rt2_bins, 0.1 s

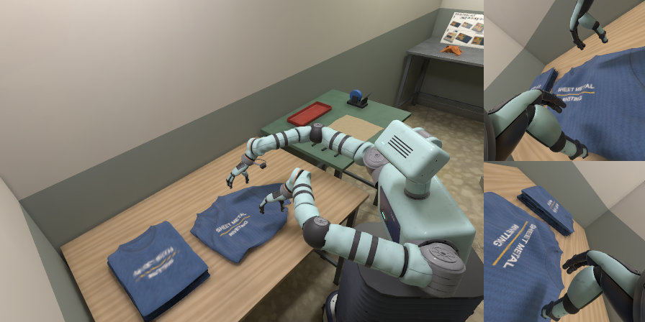R 658 -332 118, 3 1 -100, 92 40 3, 68, tips 12 -1 104, 18 80 105, 4 80 106. L 505 -165 119, 5 1 -100, -100 -8 -5, 69, tips 13 1 105, 18 -80 105, 4 -80 106. Base. Camera 519 679 1027, 9 -79 -61, -100 -6 -7

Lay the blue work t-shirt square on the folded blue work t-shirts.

0 127 126 126 128 128 128 37 128 128 128 128 128 128 128 128 128 126 126 125 127 130 131 38 128 128 128 128 128 128 128 128 128 128 128 128
